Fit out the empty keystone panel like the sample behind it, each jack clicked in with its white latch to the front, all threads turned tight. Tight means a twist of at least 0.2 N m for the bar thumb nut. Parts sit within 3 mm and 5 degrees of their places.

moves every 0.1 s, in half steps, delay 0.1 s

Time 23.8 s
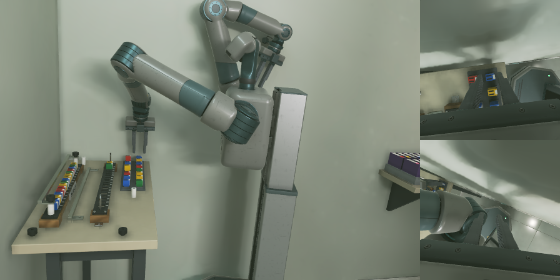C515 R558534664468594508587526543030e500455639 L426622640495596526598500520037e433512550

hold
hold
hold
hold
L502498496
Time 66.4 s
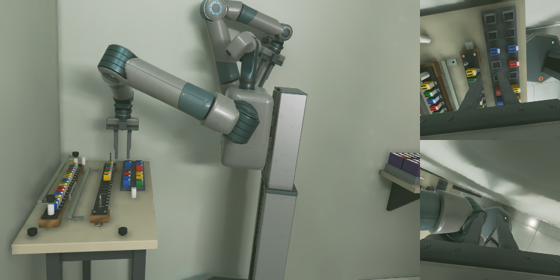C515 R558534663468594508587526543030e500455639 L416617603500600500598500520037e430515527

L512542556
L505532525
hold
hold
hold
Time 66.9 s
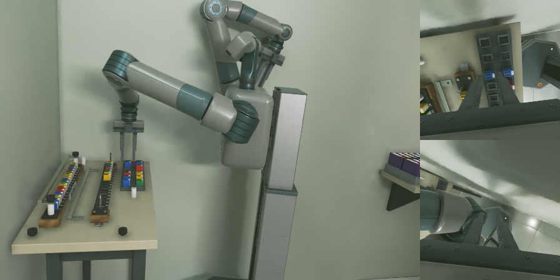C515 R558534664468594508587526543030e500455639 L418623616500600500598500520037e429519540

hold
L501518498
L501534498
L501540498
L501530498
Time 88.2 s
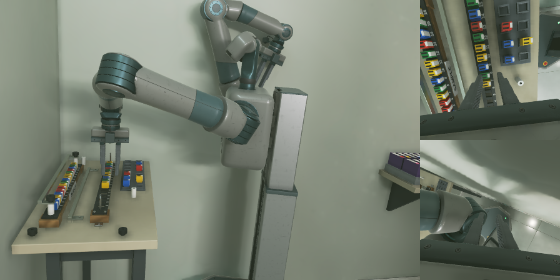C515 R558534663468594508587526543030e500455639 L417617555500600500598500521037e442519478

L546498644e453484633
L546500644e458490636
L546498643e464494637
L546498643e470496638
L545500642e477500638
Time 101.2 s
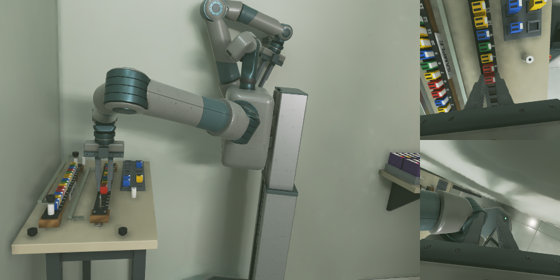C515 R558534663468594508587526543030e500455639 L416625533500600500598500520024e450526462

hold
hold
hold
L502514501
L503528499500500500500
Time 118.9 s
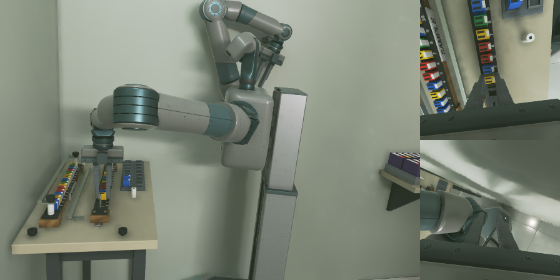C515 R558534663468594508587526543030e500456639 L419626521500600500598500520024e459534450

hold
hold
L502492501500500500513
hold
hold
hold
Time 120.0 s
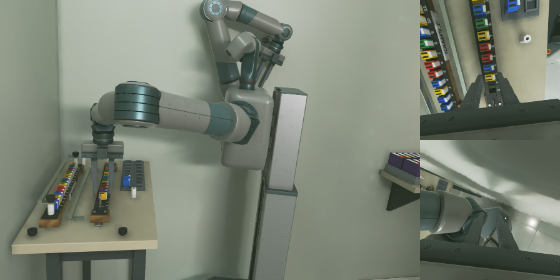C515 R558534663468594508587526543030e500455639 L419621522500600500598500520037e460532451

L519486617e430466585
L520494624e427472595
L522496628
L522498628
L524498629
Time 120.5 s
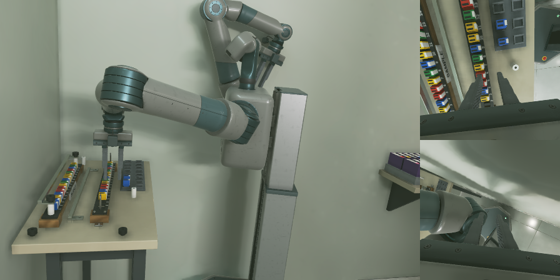C515 R558534663468594508587526543030e500455639 L422617543500600500598500520037e447525467

L523500626
L521504625e444490615
L518516606
L513534576
L510540543
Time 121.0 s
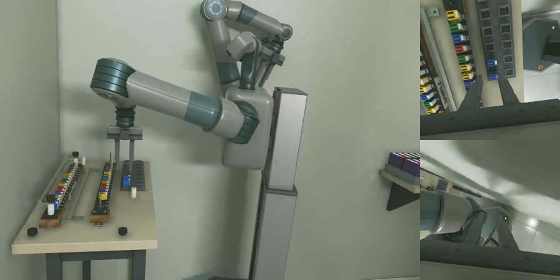C515 R558534663468594508587526543030e500455639 L426618568500600500598500520037e435522489

hold
hold
L502502501
hold
hold
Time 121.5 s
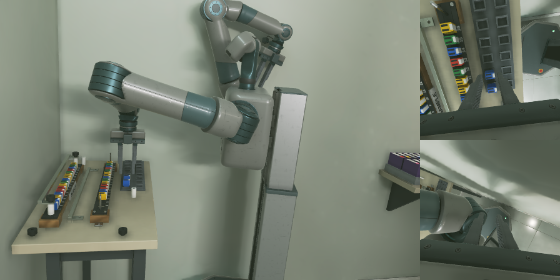C515 R558534663468594508587526543030e500455639 L427623574500600500598500520037e432525495

hold
hold
L502518501
L502534501
L502540501
L500532500
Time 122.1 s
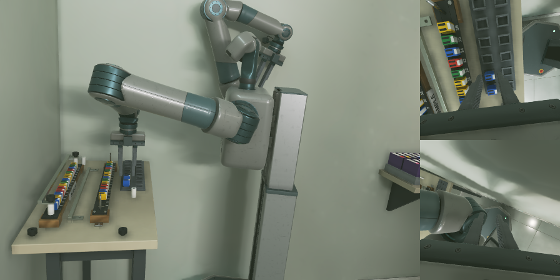C515 R558534663468594508587526543030e500455639 L427626574500600500598500520037e431527495

hold
hold
hold
L503500499500500500463
hold
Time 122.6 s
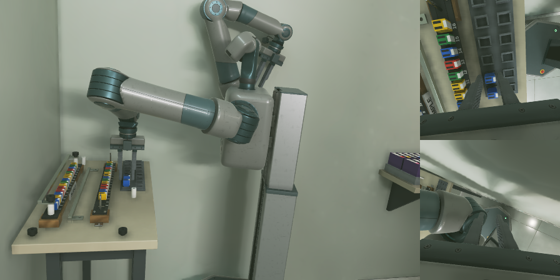C515 R558534663468594508587526543030e500455639 L427629574500600500598500520037e430530495

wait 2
L502498501
L502488501
L502474501
L502444501e512462495
L502420496502500501500e521450486
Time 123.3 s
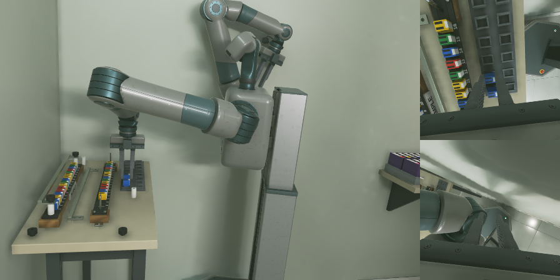C515 R558534663468594508587526543030e500455639 L427628574500600500598500520024e431529495

L499418475504500502500e531452457
L497434445504500500500e540472426
L494462410506500501500e552494394
L490480387506500501500e562512374
L488494373508500502500e572524366
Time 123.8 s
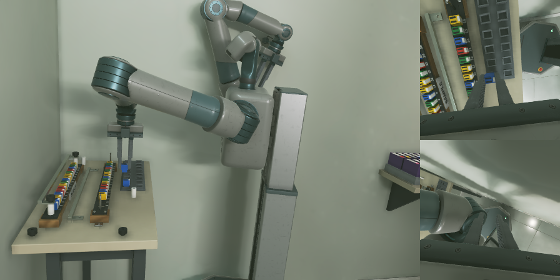C515 R558534663468594508587526543030e500455639 L426615565499600503598500520024e437522485

L488496368508500502500e581532366
L487498368506500501500e588532372
L488498368506500501500e592536381
L488498368506500501500e596538392
L489500371505500503500e598540400
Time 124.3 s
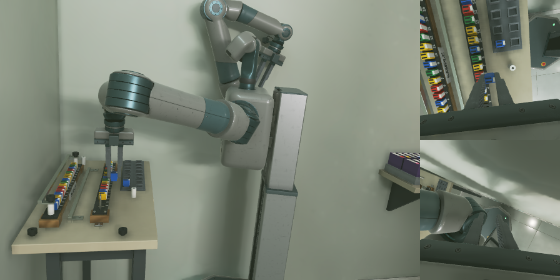C515 R558534663468594508587526543030e500455639 L422614538498600509598500520024e453527458

L489504376505500503500e594542413
L490514387505500503500e584544428
L493534420e556538452
L498552456e526532475
L499552484e504522493
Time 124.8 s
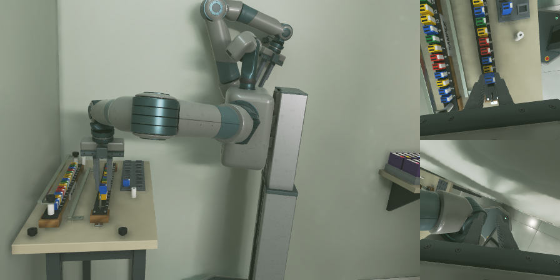C515 R558534663468594508587526543030e500455639 L420618516497599514598500520024e472536440

L500540496
L503524495
L505512489498500499500
L504510497486500497500
L500510509471500494500
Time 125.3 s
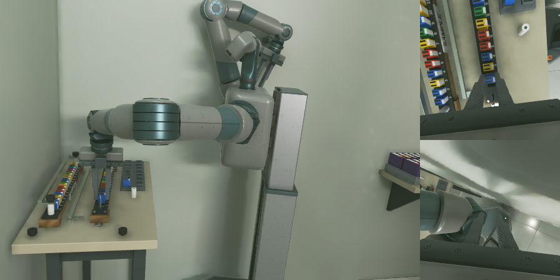C515 R558534663468594508587526543030e500455639 L420624514497599514598500520024e473539439

L499510511470500494500
L500510509479500496500
L501500507
hold
hold
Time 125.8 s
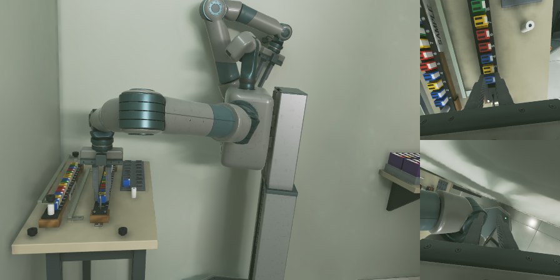C515 R558534663468594508587526543030e500455639 L420626515500600499598500520024e464536446

hold
L502512501
L503526499
L503530499
hold
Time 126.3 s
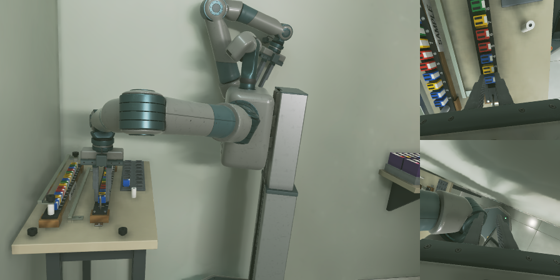C515 R559534663468594508587526543030e500455639 L420626515499600500598501520024e463536446

L503512499
L503496499e502494501
L502492501
hold
L502492501
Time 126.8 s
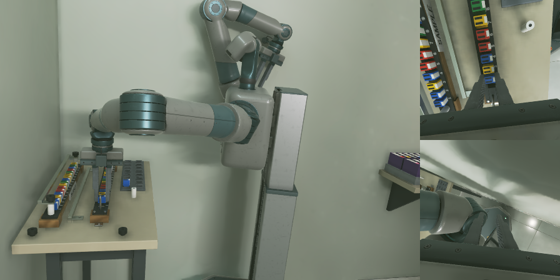C515 R558534663468594508587526543030e499455639 L420626515500600500598500520024e464536446

hold
hold
hold
L502492501500500500513
hold
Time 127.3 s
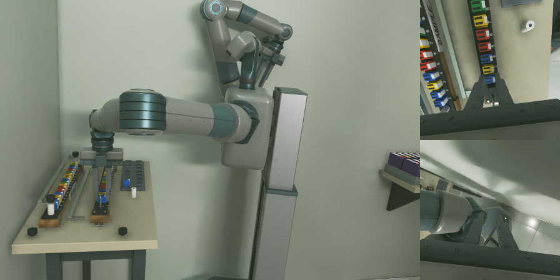C515 R558534663468594508587526543030e500455639 L420626515500600500598500520026e464536446

hold
hold
L504484506
L504456513
L508440538
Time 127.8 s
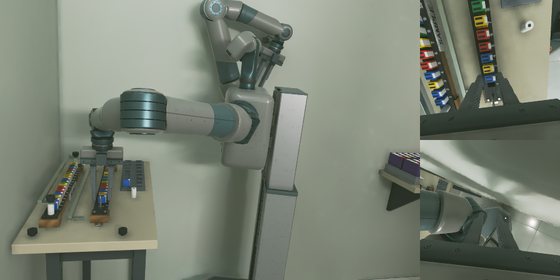C515 R558534663468594508587526543030e500455639 L420624515500600500598500520037e464535446

L516448575
L523470608e436462568
L526488630498500499500e419462589
L527496637e414464602
L528498640
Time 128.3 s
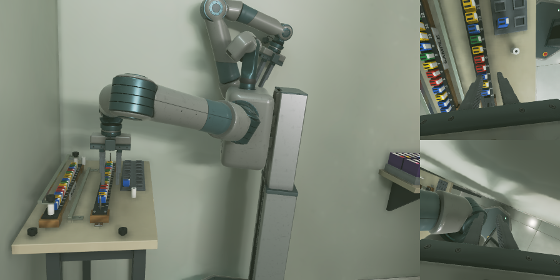C515 R558534663468594508587526543030e500455639 L423617532500600500598500520037e456529455

L529500638
L529502638
L524514620e435494606
L520534589e448508584
L513540554
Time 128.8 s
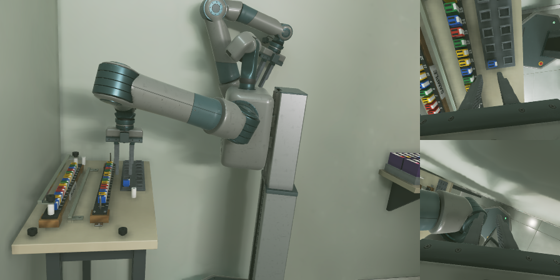C515 R558534663468594508587526543030e500455639 L428618559500600499598500520037e440524477

L508530524
hold
hold
L503500499
hold
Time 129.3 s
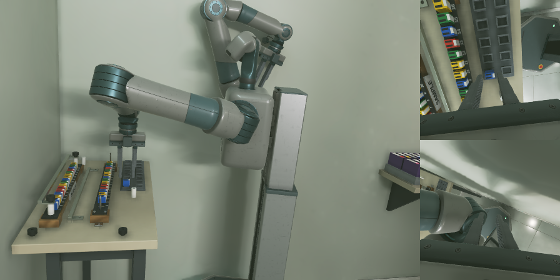C515 R558534663468594508587526543030e500455639 L429623563500600500598500520037e436526484

L502502501
L502518501
L502534501
L502538501
L500530500
L502516501
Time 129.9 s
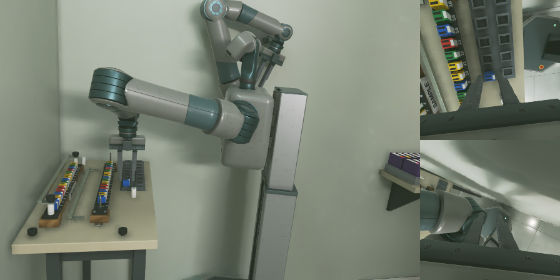C515 R558534663468594508587526543030e500455639 L429627563500600500598500520037e435529485

L502506501
hold
L502500501500500500463
hold
hold
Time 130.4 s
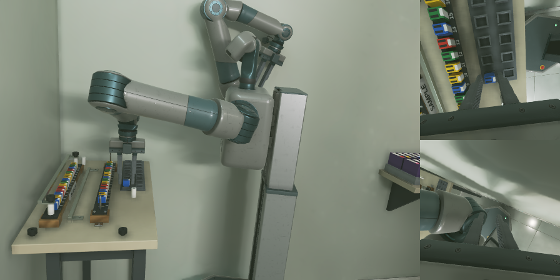C515 R558534663468594508587526543030e500455639 L429630563500600500598500520025e434531485

hold
L502496501
L502488501
L502472501
L502442501502500501500
L500416496504500502500e526450480
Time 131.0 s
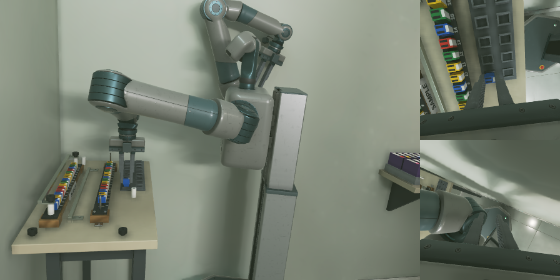C515 R558534663468594508587526543030e500455639 L429627563500600500598500520024e435530485

L497418467
L494436432506500501500
L490464396508500502500
L485484371509500500500e588522367
L484494359508500502500
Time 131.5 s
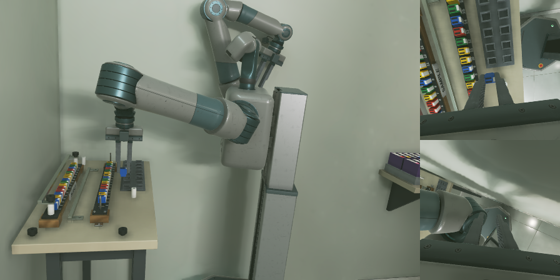C515 R558534663468594508587526543030e500455639 L427615553499600504598500520024e443524473

L483498357508500502500
L484498359508500502500
L484498359508500502500
L484502364508500502500e610542408
L485510371505500503500
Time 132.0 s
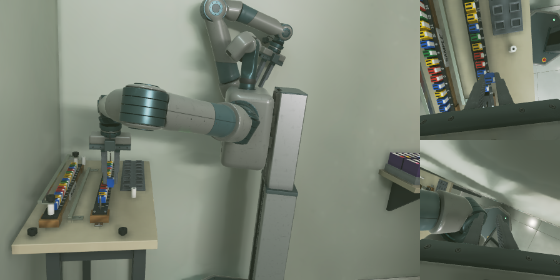C515 R558534663468594508587526543030e500455639 L423614524498599511598500520024e465533446

L489534407504500502500
L494554445
L499556479
L501542494
L504524493
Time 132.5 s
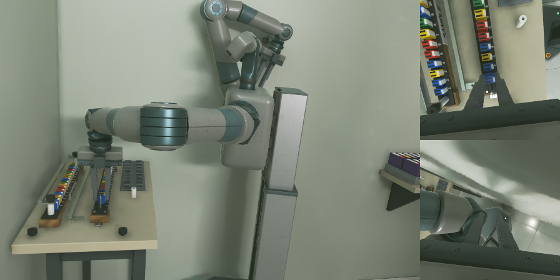C515 R558534663468594508587526543030e500455639 L421622508498599513598500520024e477540436

L505512489497500501500
L504508497486500497500
L500508509471500494500
L499508511470500494500
hold
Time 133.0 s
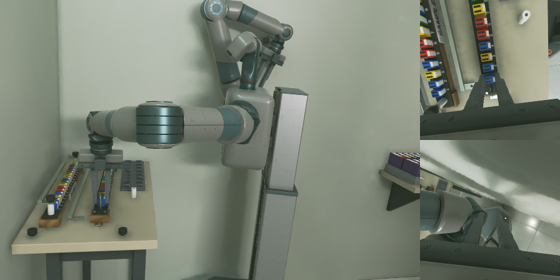C515 R559534663468594508587526543030e500455639 L421625509499600506598500520024e474540438

L501498507
hold
hold
hold
L501512503
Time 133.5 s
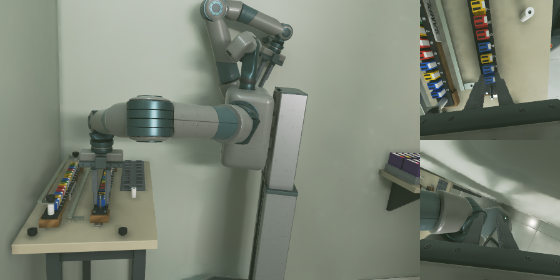C515 R558534663468594508587526543030e500455639 L421625509500600500598500520024e469538442

L502526501e497504501
L503530499e497508501
hold
L503512499
L502496501
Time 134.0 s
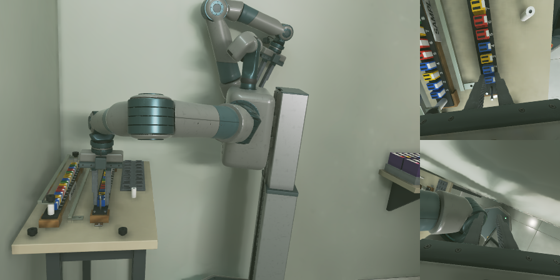C515 R559534663467594508587526543030e500455639 L421626509499600500598501520024e468538442

L502492501
hold
hold
hold
hold
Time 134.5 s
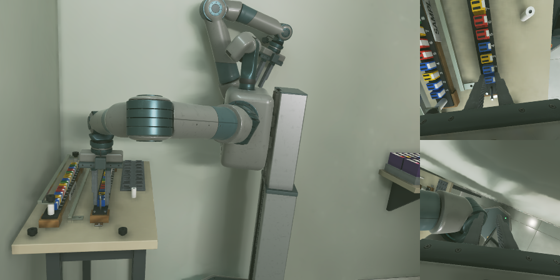C515 R558534663468594508587526543030e500456639 L421626509500600500598500520024e469538442

hold
L502492501500500500513
hold
hold
hold
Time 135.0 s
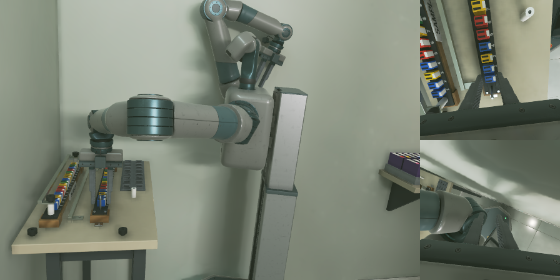C515 R558534663468594508587526543030e500455639 L421625509500600500598500520037e469538442

L503484504500500500495
L505458507
L515442528
L529450557
L544470585e458468539
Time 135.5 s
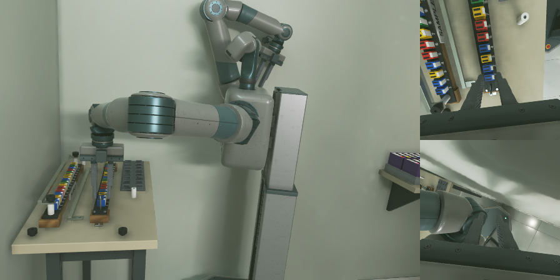C515 R558534663468594508587526543030e500455639 L422619510500600500598500520032e470536442

L553486603e445466551
L556494611e435468561
L559498613e432470568
L559500613
L558504610
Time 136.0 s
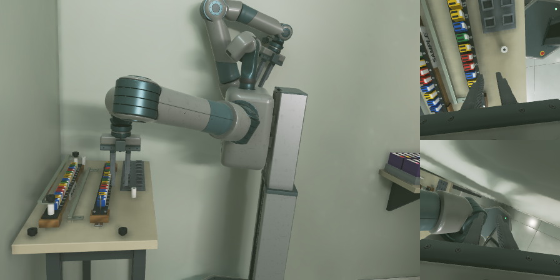C515 R558534663468594508587526543030e500455639 L432617531499600499598501520032e459529452

L549518592
L534536565
L520542535
L509530513
hold
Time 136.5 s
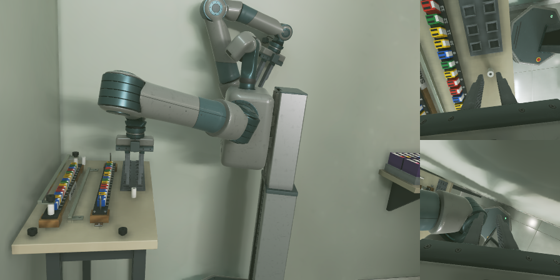C515 R558534663468594508587526543030e500455639 L440622546500600499598500520032e447529465

hold
L504500502
hold
L502502501e499496506
L502518501
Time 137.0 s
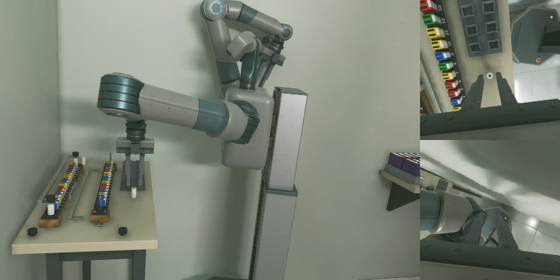C515 R558534663468594508587526543030e500455639 L440624546500600500598500520032e446530466

L502536501
L502540501
L502532501
hold
L502506501
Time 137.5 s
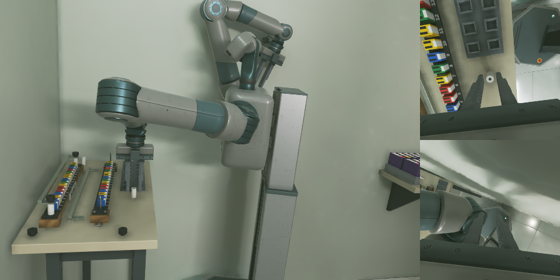C515 R558534663468594508587526543030e500455639 L440630546500600500598500520032e445533466

hold
L502500501500500500468
hold
hold
hold
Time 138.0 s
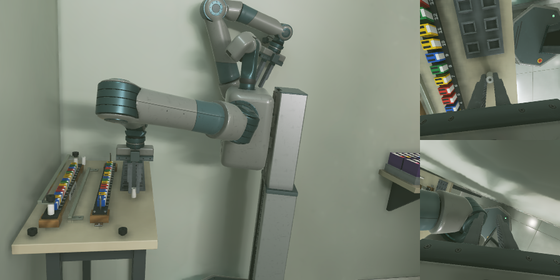C515 R558534663468594508587526543030e500455639 L440630546500600500598500520016e444534466

hold
hold
hold
hold
L503498504
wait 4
L502488501
L502474501
L502442501
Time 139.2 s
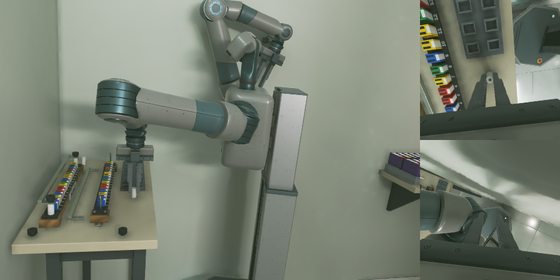C515 R558534663468594508587526543030e500455639 L440630546500600500598500520016e444534467

L504414502e522446493
L504392502e529432492
L500386496e535432489
L489408468
L478436437
